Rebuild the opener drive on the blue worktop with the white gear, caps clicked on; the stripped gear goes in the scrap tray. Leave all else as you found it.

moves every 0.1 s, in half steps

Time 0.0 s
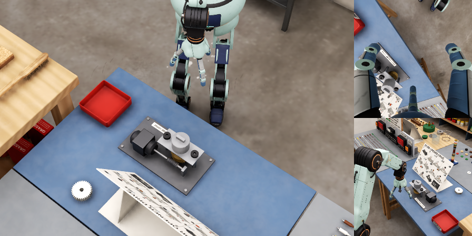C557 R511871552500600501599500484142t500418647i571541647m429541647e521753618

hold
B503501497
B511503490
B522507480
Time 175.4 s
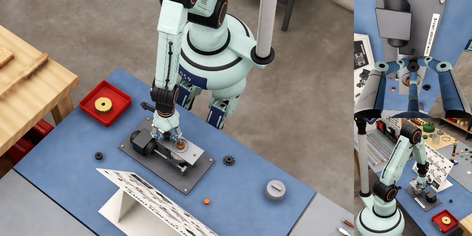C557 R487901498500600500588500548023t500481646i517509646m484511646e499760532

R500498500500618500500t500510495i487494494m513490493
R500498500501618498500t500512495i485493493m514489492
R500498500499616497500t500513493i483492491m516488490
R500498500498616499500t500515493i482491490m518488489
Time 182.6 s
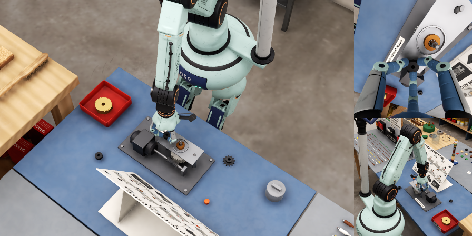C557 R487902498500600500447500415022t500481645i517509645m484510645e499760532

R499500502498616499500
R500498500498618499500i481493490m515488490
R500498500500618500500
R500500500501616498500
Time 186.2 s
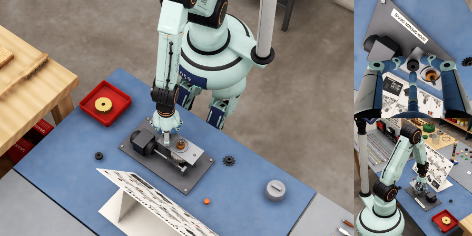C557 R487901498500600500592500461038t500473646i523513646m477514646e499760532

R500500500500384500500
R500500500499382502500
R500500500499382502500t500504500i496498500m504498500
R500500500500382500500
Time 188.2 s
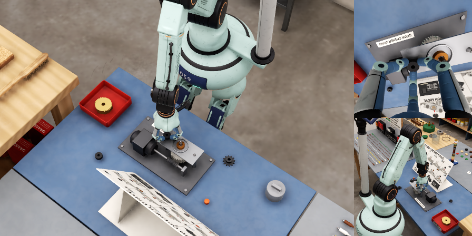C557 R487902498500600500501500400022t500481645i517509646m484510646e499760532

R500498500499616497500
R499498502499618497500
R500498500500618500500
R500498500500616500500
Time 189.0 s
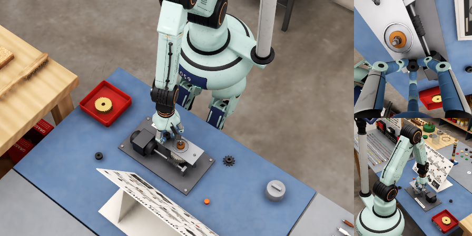C557 R487902498500600500401500516022t500481645i516509646m484510646e499760532

R500498500501618498500i481492490m517488490
R500498500500616500500
R500498500500616500500t500510496i486494493m513491493
R500498500498616499500t500503499i496497498m505497498
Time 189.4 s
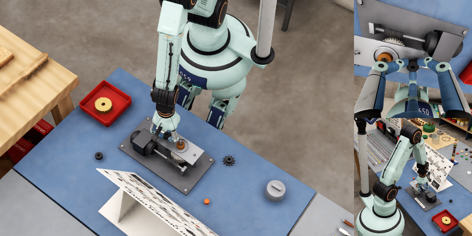C557 R487902498500600500441500581022t500481645i516509646m484509646e499760532

R500498500498608499500t500499500i502500500m500501500
R500498500500568500500t500497500i503501500m498502500
R500500500500526500500t500495500i504502500m496502500
Rt500494500i506504500m494503500
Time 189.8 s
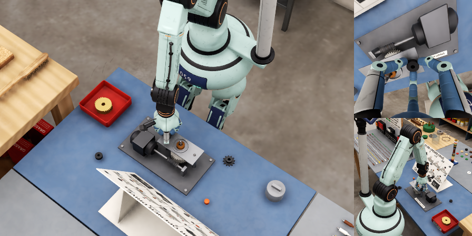C557 R487902498500600500500500600028t500477646i519510646m481512646e499760532

Rm494503500
R500500500500492500500m496502500
R500500500502450501500t500499501
R500500500502406501500
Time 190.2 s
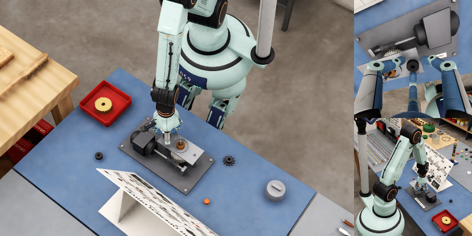C557 R487902498500600500485500599039t500473646i524513646m476514646e499760532

R500500500500388500500
R500500500500382500500
R500500500499382502500
R500500500499382502500
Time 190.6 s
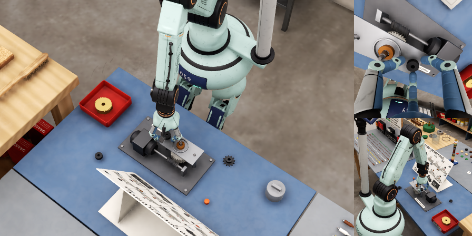C557 R487902498500600500415500553039t500473647i524513646m476514646e499760532

R500500500500382500500
R500500500502382501500
R500500500500382500500
R500500500500382500500
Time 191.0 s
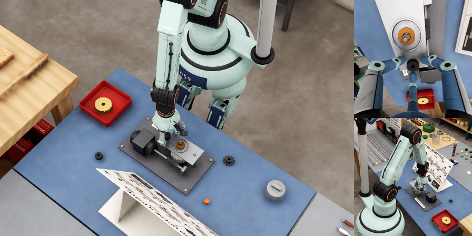C557 R487902498500600500405500468039t500473647i524513646m476514646e499760532

R500500500499384502500
R500500500499384502500
R500500500500382500500
R500500500502382501500
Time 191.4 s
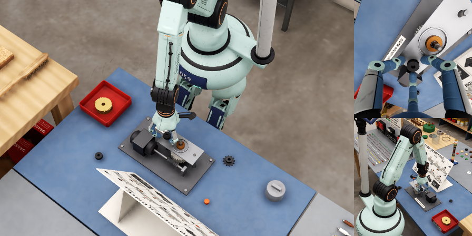C557 R487902498500600500464500407039t500473647i524513646m476514646e499760532

R500500500501382503500
R500500500499382502500
R500500500500384500500
R500500500500382500500
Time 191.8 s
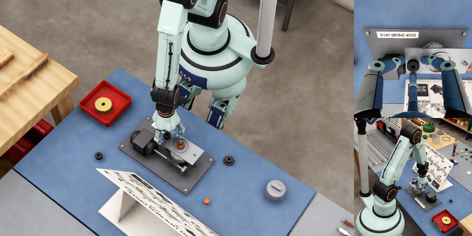C557 R487902498500600500549500413039t500473647i524513646m476514646e499760532

R500500500499382502500
R500498500499384502500
R500498500501382503500
R500500500501382503500
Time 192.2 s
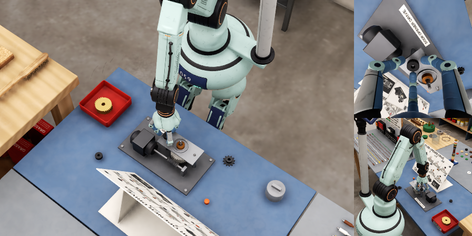C557 R487902498500600500598500483039t500473647i524513646m476514646e499760532

R500500500500384500500
R500500500500384500500t500505500i496499500m504498500
R500500500499384502500
R500500500499392502500t500505500i492496501m509495501
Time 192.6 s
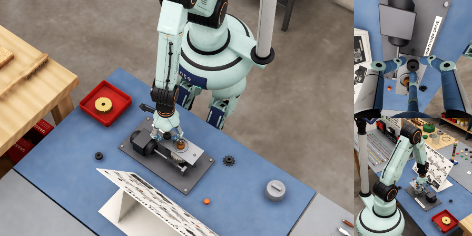C557 R487902498500600500577500564034t500476647i522513646m478513646e499760532

R500500500500436500500t500505500i497498500m504498500
R500500500500482500500t500505500i496497500m504497500
Rt500503499i496498498m505497498
Rt500508496i490494495m512493494
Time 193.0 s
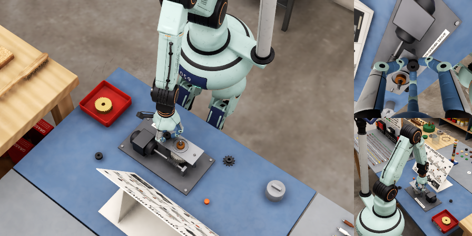C557 R487902498500600500556500583024t500480647i517510646m483510647e499760532

Rt500510495i487492493m515491492
Rt500512494i485491492m517490491
R500500500500508500500t500514493i483490490m518489489
R498500499500548500500
R498498499500588500500
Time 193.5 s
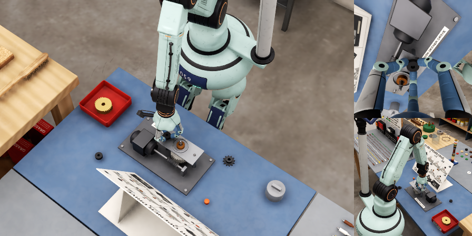C557 R487902498500600500562500579022t500481646i516509645m484510646e499760532

R500498500501606498500t500514493i482491490m519488489
R500498500501612498500t500516492i479489488m521486487
R499498502500612500500t500518491i476489486m523485485
R499498502500610500500t500519490i475488485m524484484
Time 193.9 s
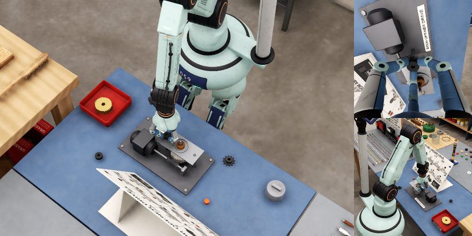C557 R487902498500600500600500501022t500481646i517509645m485510646e499760532

R499498502498612499500
R499498502499610497500
R500498500501612498500
R500498500501612498500
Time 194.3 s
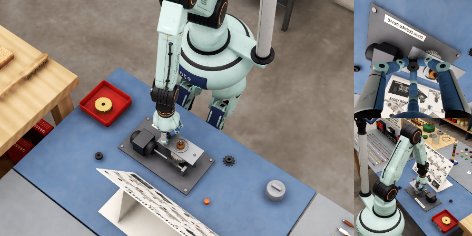C557 R487902498500600500575500434021t500482645i517509645m485510646e499760532

R500498500500612500500
R500498500500612500500m523483484
R500498500501610498500
R500498500499612497500
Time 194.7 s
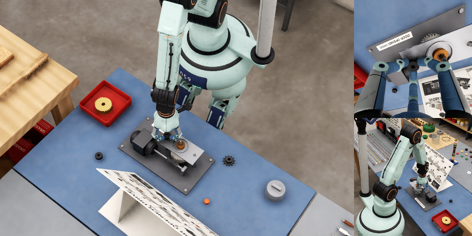C557 R487902498500600500491500400021t500481646i517509645m485510646e499760532

R500498500498612499500i475489484
R500498500500610500500
R500498500501612498500
R500498500499608497500
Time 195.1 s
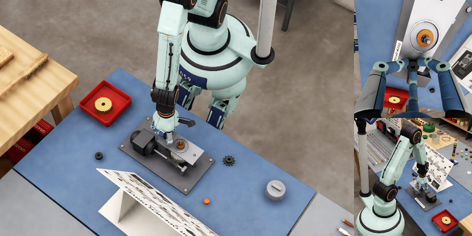C557 R487902498500600500427500432021t500481646i516509645m484510646e499760532

R500498500498596499500
R500498500500582500500
R500498500500576500500t500516491i477491487m520484486
R500498500500572500500t500512494i481494491m515486490
